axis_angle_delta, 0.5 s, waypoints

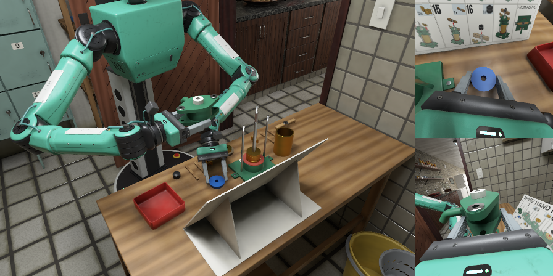R 627 -229 323, 21 98 0, 98 -21 -1, 76. L 625 -157 21, 61 -43 -67, -58 -81 -1, 56. Base. Camera 1154 -720 768, -57 57 -59, 72 69 -3

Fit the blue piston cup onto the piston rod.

right position: 0.0 0.0 0.2; rotation: 0.99 0.14 0.00 0.3; gripper: 6.0
left position: -0.3 1.0 5.3; rotation: -0.24 -0.16 0.96 1.4; gripper: 4.6
base: 0.0 0.0 0.0
